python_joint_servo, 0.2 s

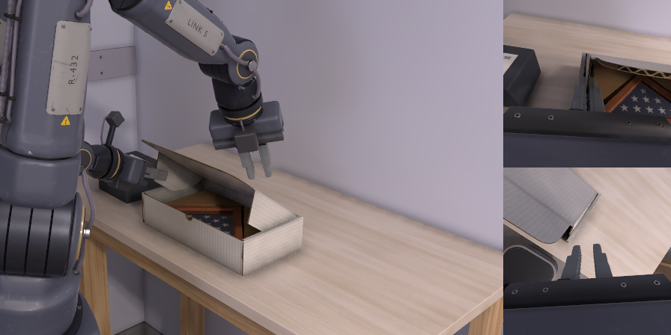R joints -57 18 -55 112 0 33 -40, 479 -180 215, 42 10 -90, 62 -76 21, 18. L joints -39 50 -32 133 16 -58 5, 509 138 107, 91 1 -41, 3 -100 4, 2. Torso joints 577. Base. Camera -261 -896 598, 67 66 -35, 71 -70 2
right.servo_j([-0.991, 0.320, -0.967, 1.952, -0.008, 0.583, -0.695])
right.gripper.move(0.018)
left.servo_j([-0.689, 0.877, -0.558, 2.329, 0.279, -1.008, 0.095])
left.gripper.move(0.002)
torso.move(0.577)
base.move(0.000, 0.000, 0.000)

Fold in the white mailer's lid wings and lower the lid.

right.servo_j([-0.920, 0.366, -0.885, 1.790, 0.022, 0.828, -0.800])
right.gripper.move(0.058)
left.servo_j([-0.687, 0.879, -0.556, 2.330, 0.274, -1.015, 0.098])
left.gripper.move(0.000)
